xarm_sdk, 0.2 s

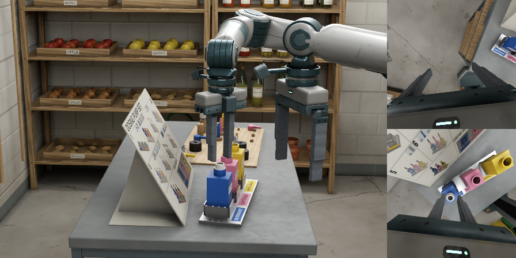R 696 -37 169, 0 -1 -100, -97 -25 0, 38. L 675 313 254, 0 0 -100, 0 -100 0, 128. Base. Camera 1323 1401 679, -35 -90 -27, -93 36 0
right.set_servo_cartesian([696.0, -37.0, 168.5, 179.9, -0.3, -75.7])
right.set_gripper_position(253)
left.set_servo_cartesian([674.7, 312.7, 253.6, 179.9, 0.2, 0.0])
left.set_gripper_position(850)
base.move(0.0, 0.0, 0.0)

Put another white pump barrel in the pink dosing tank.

right.set_servo_cartesian([676.7, -92.2, 184.6, 179.9, -0.2, -75.7])
left.set_servo_cartesian([674.5, 312.5, 253.7, 180.0, 0.2, 0.0])
base.move(0.0, 0.2, 0.0)
